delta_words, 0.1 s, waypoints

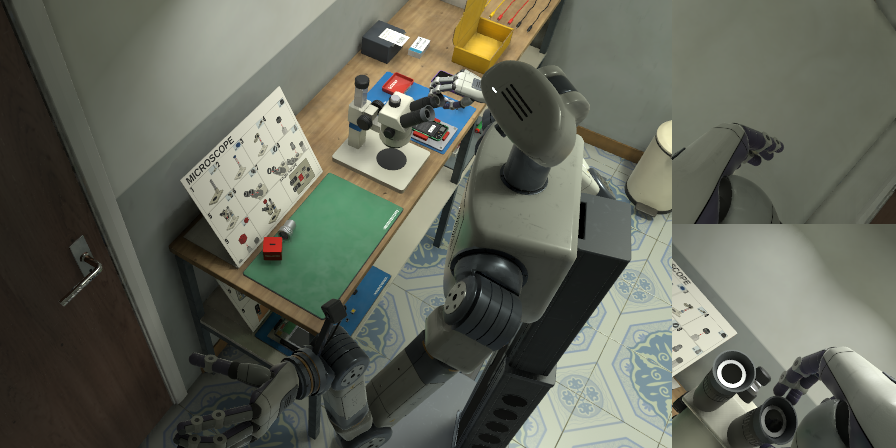R 327 1158 1330, -63 70 35, -72 -69 9, 45, tips 15 16 124, 24 76 126, 6 76 125, -10 43 56, -22 42 51. L -149 761 314, -98 -17 0, -6 35 94, 96, tips 15 12 123, 21 -106 124, 4 -106 125, -13 -107 122, -28 -104 102. Base. Camera 2241, 3 79 61, 100 -4 0

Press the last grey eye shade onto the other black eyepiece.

R right 10 up 11 near 6 tipaway 0 open 2t500499500i500502500m500500500r500498506l500498505 L right 0 B500500500
